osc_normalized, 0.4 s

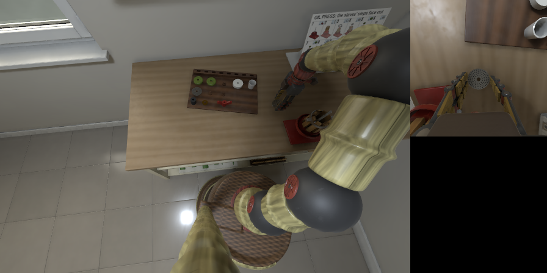R 579 -71 64, 0 0 -100, 97 26 0, 57. Base. Camera 33 204 779, 35 8 -93, 23 -97 0

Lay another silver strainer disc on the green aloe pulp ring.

[-0.097, -0.144, 0.385, 0.000, 0.000, 0.000, 0.29, 0.000, 0.000, 0.000]
